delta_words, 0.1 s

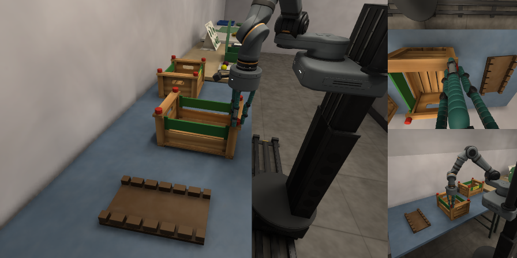R 170 397 644, 0 100 2, 49 2 -87, 27. Base. Camera 1361, 2 56 83, 100 -3 0

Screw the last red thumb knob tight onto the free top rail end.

R right 1 away 1 cw 6 close 27
